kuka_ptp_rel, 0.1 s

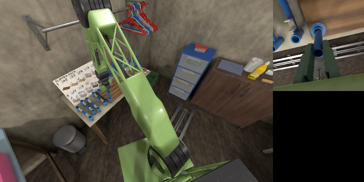R joints -18 46 120 -1 15 -14, 712 215 126, 0 -1 -100, 55 -84 0, 18. Torso joints 711. Base. Camera 13 169 890, 62 -22 -75, -33 -95 0

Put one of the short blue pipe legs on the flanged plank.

PTP_REL {A1 -0.02, A2 0.39, A3 -0.13, A4 0.02, A5 -0.24, A6 0.00}
GRIP(0.5)
